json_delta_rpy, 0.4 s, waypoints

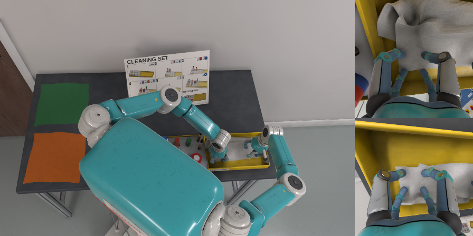R 524 -221 825, -7 12 -99, 1 99 12, 46, tips 0 -30 123, 29 0 123, 0 29 123, -30 0 124. L 396 -98 824, 11 -8 -99, 99 -1 11, 45, tips 0 29 123, 31 0 123, 0 -29 123, -30 0 123. Base. Camera -219 -175 2167, 43 23 -87, 59 -80 8

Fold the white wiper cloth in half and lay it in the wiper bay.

{"right": {"position": {"x": 2.0, "y": -1.2, "z": -2.6}, "rotation": {"roll": 0.2, "pitch": 0.2, "yaw": -0.1}, "grip": 0.16, "thumb": {"thumb_x": 0.0, "thumb_y": 13.3, "thumb_z": -4.1}, "index": {"index_x": -18.0, "index_y": 0.0, "index_z": -6.0}, "middle": {"middle_x": 0.0, "middle_y": -18.0, "middle_z": -6.0}, "ring": {"ring_x": 19.3, "ring_y": 0.0, "ring_z": -7.2}}, "left": {"position": {"x": 0.7, "y": 2.7, "z": -4.4}, "rotation": {"roll": -1.8, "pitch": 1.7, "yaw": 0.0}, "grip": 0.31, "thumb": {"thumb_x": 0.0, "thumb_y": -2.4, "thumb_z": 0.0}, "index": {"index_x": -4.4, "index_y": 0.0, "index_z": -0.2}, "middle": {"middle_x": 0.0, "middle_y": 1.7, "middle_z": 0.4}, "ring": {"ring_x": 3.2, "ring_y": 0.0, "ring_z": 0.0}}}
